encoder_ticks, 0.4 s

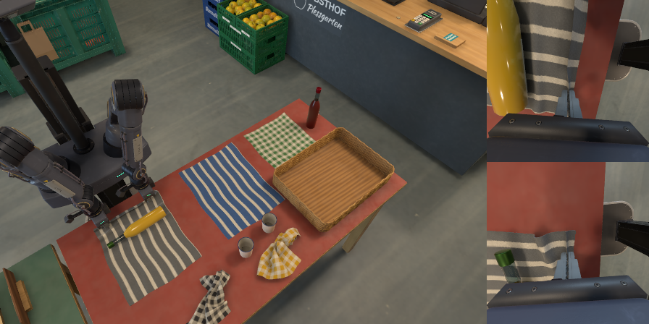R joints -30 49 -12 130 -46 14 157, 310 -91 14, 0 0 -100, -100 1 0, 2. L joints -23 47 -7 130 -57 16 -16, 314 104 13, 0 0 -100, -100 2 0, 2. Torso joints 537. Base. Camera 1118 1 1216, -47 36 -80, 62 78 -1
1711,2603,1915,3523,1529,2206,3836,2,1789,2586,1968,3527,1394,2235,1864,2,537,0,0,2048

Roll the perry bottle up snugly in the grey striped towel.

1716,2590,1923,3523,1534,2220,3828,2,1797,2575,1978,3526,1402,2248,1854,3,536,0,0,2048
